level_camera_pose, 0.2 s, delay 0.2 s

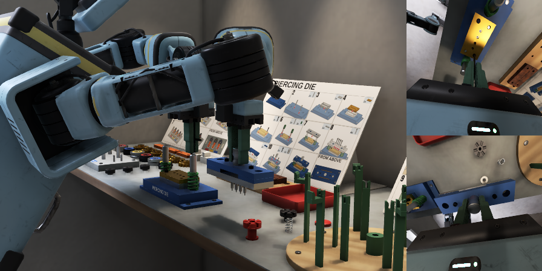R 73 241 1268, 1 100 0, 51 0 -86, 24. L -28 257 1474, 1 100 -1, 73 0 68, 4. Base. Camera 384, 0 15 99, 100 0 0
R518560567501600500551500414024 L493564618501600499573500568004 B500500500

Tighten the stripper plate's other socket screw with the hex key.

R518559567501600500551500414000 L493565619500600500596500528000
